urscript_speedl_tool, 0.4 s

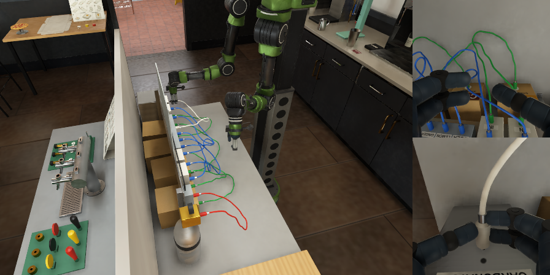R -258 1068 1599, -6 100 -2, 30 0 -95, 7, tips 0 -11 126, 12 12 130, -12 14 130. L 109 878 942, -4 98 18, 6 18 -98, 23, tips 0 20 130, 12 -19 130, -12 -19 131. Base. Camera 1229, -1 66 75, 100 2 0

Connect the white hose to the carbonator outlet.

speedl(in_tool([-0.032, -0.003, 0.003, 0.01, 0.02, -0.05]), a=5) # right
rq_move(255) # right
set_thumb([0.000, 0.000, 0.000]) # right
set_index([0.000, 0.000, 0.000]) # right
set_middle([0.000, 0.000, 0.000]) # right
speedl(in_tool([-0.001, 0.000, 0.000, 0.00, 0.00, 0.00]), a=5) # left
rq_move(210) # left
set_thumb([0.000, 0.000, 0.000]) # left
set_index([0.000, 0.000, 0.000]) # left
set_middle([0.000, 0.000, 0.000]) # left
set_base([0.000, 0.000, 0.000])
